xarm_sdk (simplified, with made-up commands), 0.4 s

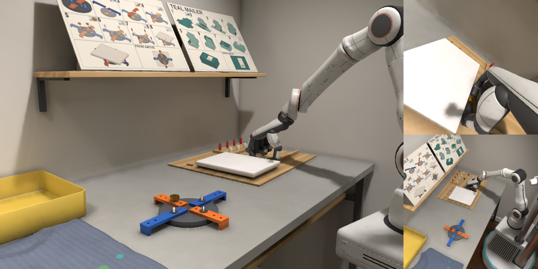R 653 -30 9, -1 0 -100, 96 28 -1, 12, tips 25 43 155, 25 91 157, 9 62 105, -14 57 94, -31 55 85. Base. Camera -263 913 358, 81 -56 -18, -57 -82 0
arm.set_servo_cartesian([652.6, -29.5, 9.1, -179.7, 0.0, 106.3])
arm.set_gripper_position(73)
arm.move_thumb(24.7, 43.2, 154.8)
arm.move_index(24.6, 90.6, 156.5)
arm.move_middle(9.1, 61.6, 105.3)
arm.move_ring(-14.1, 56.9, 93.8)
arm.move_little(-30.5, 55.3, 84.9)
base.move(0.0, 0.0, 0.0)

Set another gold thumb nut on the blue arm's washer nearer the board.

arm.set_servo_cartesian([652.0, -28.8, 8.2, -179.5, -0.5, 106.3])
arm.set_gripper_position(8)
arm.move_thumb(24.7, 50.2, 154.8)
arm.move_index(25.9, 83.2, 156.7)
arm.move_middle(9.1, 61.6, 105.4)
arm.move_ring(-14.2, 56.9, 93.9)
arm.move_little(-30.2, 55.4, 85.0)
base.move(0.0, 0.1, 0.0)
